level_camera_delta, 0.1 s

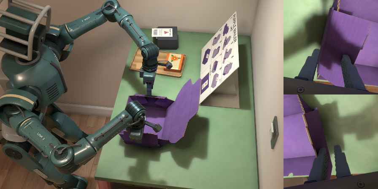R -48 1260 966, 4 99 16, -16 16 -97, 15. L -1 1266 1247, -2 99 -11, -15 -11 -98, 40. Base. Camera 1391, -2 72 69, 100 3 0

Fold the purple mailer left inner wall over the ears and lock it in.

R498498486499494500507 L500500500501500500501 B500500500
